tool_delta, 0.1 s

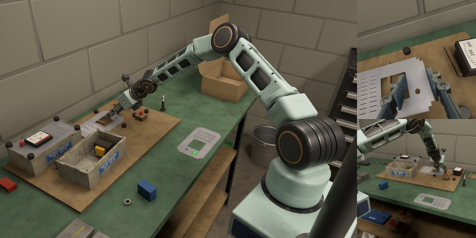R -247 654 1060, -60 72 34, 50 1 86, 44. Base. Camera 691, 3 53 84, 100 -5 0

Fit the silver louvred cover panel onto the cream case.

R504500494500500500491
